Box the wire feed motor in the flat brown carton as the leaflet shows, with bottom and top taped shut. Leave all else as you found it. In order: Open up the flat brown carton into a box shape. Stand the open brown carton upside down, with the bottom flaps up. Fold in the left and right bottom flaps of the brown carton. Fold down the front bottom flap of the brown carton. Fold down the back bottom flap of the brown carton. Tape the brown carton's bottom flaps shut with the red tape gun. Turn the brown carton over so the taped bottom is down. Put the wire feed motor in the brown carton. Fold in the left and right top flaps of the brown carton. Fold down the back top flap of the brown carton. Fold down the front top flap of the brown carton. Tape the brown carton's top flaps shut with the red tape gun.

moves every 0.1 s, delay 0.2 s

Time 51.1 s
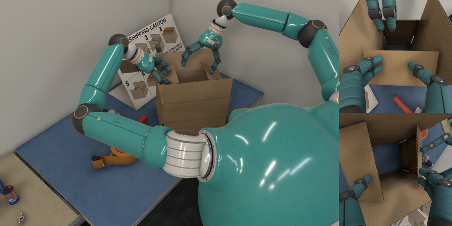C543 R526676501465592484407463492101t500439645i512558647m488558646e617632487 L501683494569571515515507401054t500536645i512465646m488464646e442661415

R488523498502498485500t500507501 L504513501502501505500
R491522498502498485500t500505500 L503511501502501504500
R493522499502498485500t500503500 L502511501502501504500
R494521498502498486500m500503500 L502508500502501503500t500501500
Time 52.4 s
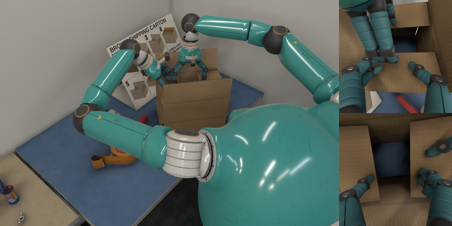C543 R521690500501599488401499486102t500439645i512561646m488556647e591633481 L504690494561577518513513402057t500537646i512461647m488464646e442661416

Rt500476486i500526485m500529484 Li500507499
Rt500487490i500516490m500519488
Rt500490491m500512491 Lt500500501
Rt500492491m500508494 Li500502500
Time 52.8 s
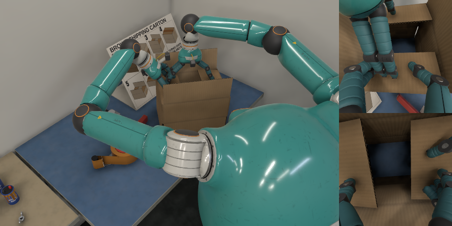C543 R521691499502599488401500486126t500405632i512597632m488596633e590633480 L504689494561577518513513402053t500536645i512468646m488464646e442660416

Rt500495493m500506495 Li500501501
R500502501t500495493 L497498499i500500501
R500507501 L490488497
R500511501t500494493 L484477496501502501500t500501500i500501500
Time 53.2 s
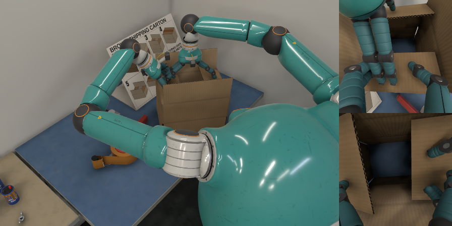C543 R521691500502599488401500486126t500400627i512603629m488605627e590634480 L504689494561577518513513402053t500536646i512467646m488464646e442660416

R500514501m500500499 L481471495505505504500i500501499
R504519502t500493493m500498501 L480465495510510507500m500501500
R507523503m500497503e499509501 L479461495516517512500
R505520501498503497500t500492493m500498501e497507500 L481466493517522516500i500508498m500503500
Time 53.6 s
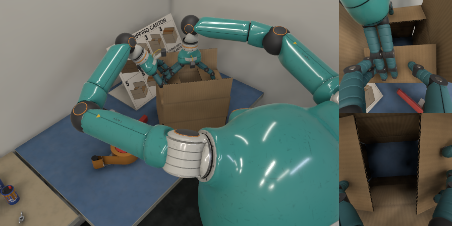C543 R519692499499599489401497483126t500400626i512603628m488606626e592635481 L498682492559579516506515401060t500536646i512457648m488461647e441655415

R503515500t500492493i500498502m500498502 L484471494516524517500i500501500m500501500
Rt500491493i500497502m500496503 L487474491515524518500i500499501
Rt500492493m500496503 L490475484514525518500i500498501
Ri500497502m500495504 L496479478512526518500
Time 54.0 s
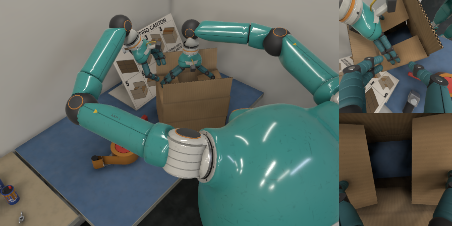C543 R520696499499599489401497485126t500399626i512604627m488606626e591636481 L490668489546587519469535412054t500537646i512466646m488464647e440646414

Ri500497502 L503486473510526518500
Rt500495494i500498501m500495503 L508493471509526518500
Rm500494504 L511498470507527518500
L513500470506528518500e498489494
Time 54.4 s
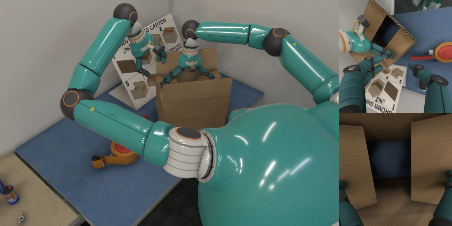C543 R520696499499599488401497485126t500397625i512601629m488605627e592636481 L489660479529594521430535438055t500537646i512465647m488464647e438640410

Ri500501499m500495503 L513500470505528518500e499485494
Rt500495495 L514501471503527518500e501482496
Ri500503498 L517506475501527517500e504482502
Rt500496495 L520512482500523514500e506485507
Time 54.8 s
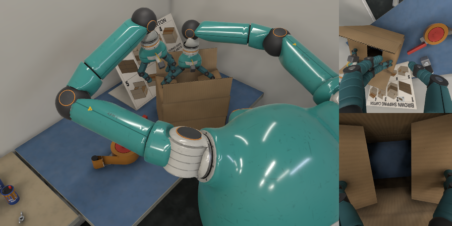C543 R520696499499599488401497485126t500397625i512600630m488603628e592636481 L494660465511597522404516477055t500537646i512465647m488464647e438635408

Ri500503498 L521519494500512508500e507496514
L520520503500504502500e507504516
L516518506
Ri500499500 L510513507
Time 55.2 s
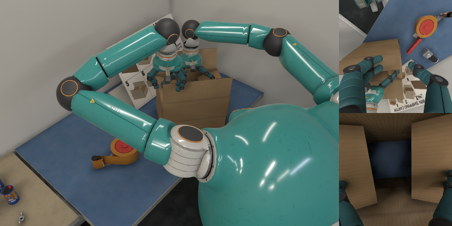C543 R520696499499599489401497486126t500397625i512603628m488602629e592636481 L503666459500598522400499503055t500537646i512465647m488464647e441632413

Rt500496495 L504507511
L499503516
Ri500502499 L497503516500499499500
Rm500497502 L497505515500498497500
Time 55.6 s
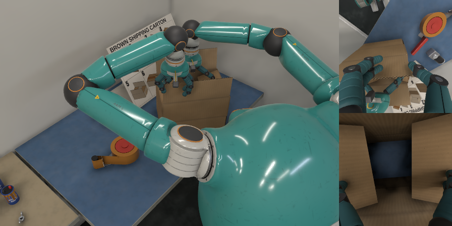C543 R520696499499599489401497486126t500398625i512600630m488602629e592636481 L506671463501598521400500503055t500537646i512465647m488464647e443634417

L497506516500498496500
L497508517501498497500
L497510518501496498500
Rm500497502 L497512519500495498500
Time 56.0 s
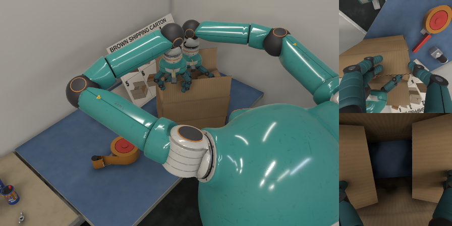C543 R520696500499599489401498486126t500398625i512603628m488602629e591636481 L505673469504598521400504501054t500536645i512465647m488464647e443637418

L497514520500495498500
L497513517500495499500
L498508510
Rt500495495 Lm500500501
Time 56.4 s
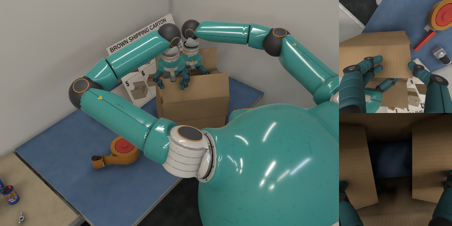C543 R520696500500599489401498486126t500398625i512603629m488602628e591636481 L504677476505597522400507494055t500537646i512465647m488465646e444640420

hold
hold
R502498499t500504505i500492505m500491506 L502503506
R503488499t500511510i500486509m500486509 L504504509500498501500
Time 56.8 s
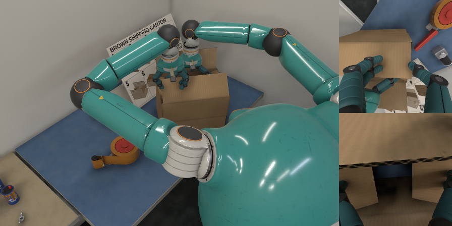C543 R520696500499599489401498486126t500398626i512603629m488602629e591636481 L504678477505597522400507493055t500537646i512465647m488465646e444640420

R502481500t500512510 Lm500499501
R502479499t500513510i500489506m500487508 L502502503
R501477499t500515510i500491505m500489507 L500504503500498501500m500498501
R501476500500499500500t500513508i500486508m500487508 L500506504
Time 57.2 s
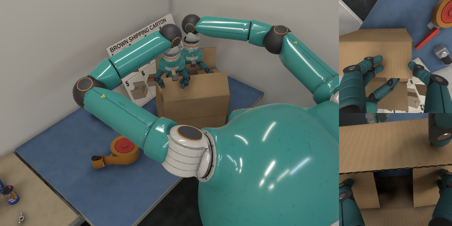C543 R521689499501599488401499486126t500409635i512589637m488590637e591632481 L505679480504597522401506492054t500537646i512465647m488466646e445640422

R502477501499493502500t500512507i500489507m500489507 L500506504m500497501
R502477502499486506500t500510505i500490506m500489506
R502477502499478510500t500508503i500491503m500490503e513490503 Lm500496501
R501477501499472513500t500506502i500490502m500490502e516492504
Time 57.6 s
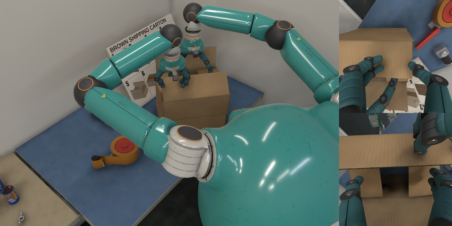C543 R522678499498599488403495476126t500423644i512577645m488577645e593628481 L505679481504597523401506490054t500537646i512465647m488466646e446641423

R502477501501470514500t500505501i500488501m500487501 Lm500495501
R502479502502470514500t500504500i500487500m500487500
R501479507503471514500t500506500i500488500m500488500
R500482511503471514500t500510500i500488500m500489500 Lm500495501
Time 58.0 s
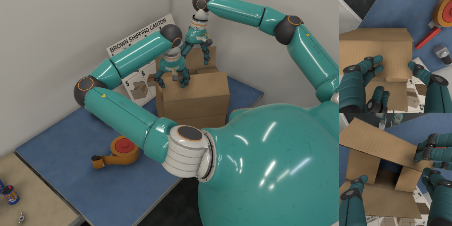C543 R522668500484598485425478437115t500430646i512563647m488562647e601625483 L505679481504597523401506490054t500537646i512465647m488466646e446641423

R498487517505470515500t500510500i500488500m500488500
R497493521507470515500t500509499i500488500m500488500
R497497524508471515500t500508499i500488500m500488500e500506502 Lm500494502
R496499524508472515500t500508500i500488500m500488500e498506501
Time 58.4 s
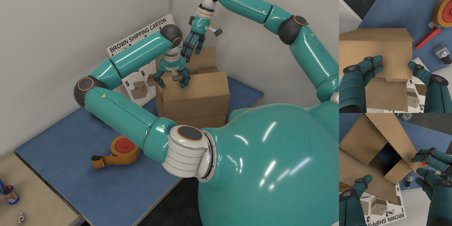C543 R521661506470594482465472411090t500441646i512549647m488548647e603627484 L505679481504597523401506490054t500537646i512465647m488466646e446641423

R496500525510472516500t500509500i500488500m500488500e496508501
R496500525511474516500t500510500i500488500m500489500e493508500 Lm500495501
R496500525509480512500t500510500i500495500m500495500e485503496
R496502522506487508500t500510500i500495500m500495500 Lm500496500
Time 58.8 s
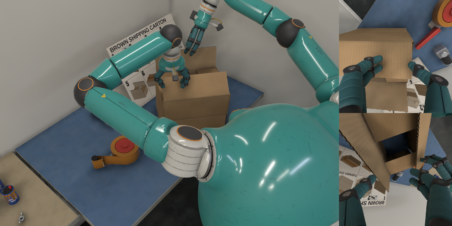C543 R519660517457588480510482402067t500451646i512535647m488535647e601630484 L505679481504597523401506490055t500537646i512465647m488464647e446641423

R497507514503493504500t500510500
R498509507t500511500 Lm500497500
R499508503501500500500t500510498i500491498m500491498 L500502500
Rt500502500i500499500m500499500 Lm500498500
